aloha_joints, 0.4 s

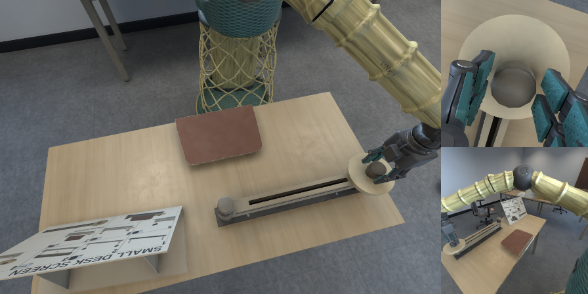R joints 113 -17 45 56 -39 -66 134, 828 296 899, 1 -1 -100, 99 16 1, 52. Torso joints 585. Base. Camera 1043 -153 1507, -46 2 -89, 7 100 -1
[1.969, -0.297, 0.784, 0.981, -0.685, -1.157, 2.331, 0.46, 0.585, 0.000, 0.000, 0.000]

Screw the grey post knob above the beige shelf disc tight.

[1.911, -0.247, 0.913, 0.982, -0.848, -1.210, 1.525, 0.46, 0.586, 0.000, 0.000, 0.000]
